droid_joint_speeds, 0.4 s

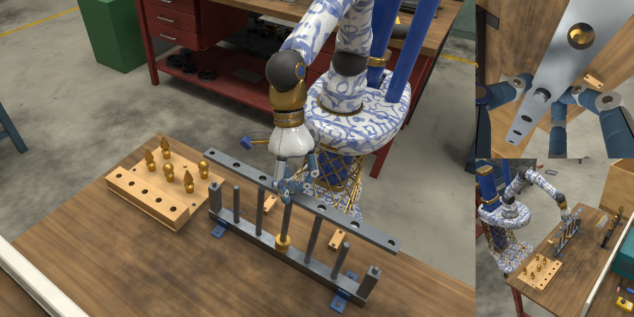R joints -5 27 -8 85 26 56 171, 620 69 233, 24 30 -92, -97 12 -22, 20, tips 0 -33 147, 6 8 143, -5 8 142. Torso joints 485. Base. Camera 1081 213 777, -61 -38 -69, -53 85 0

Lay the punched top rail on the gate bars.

[0.02, 0.07, 0.02, 0.08, 0.06, -0.12, -0.08, 0.97, 0.000, 0.000, 0.000, 0.000, 0.000, 0.000, 0.000, 0.000, 0.000, 0.000, 0.000, 0.000, 0.000]
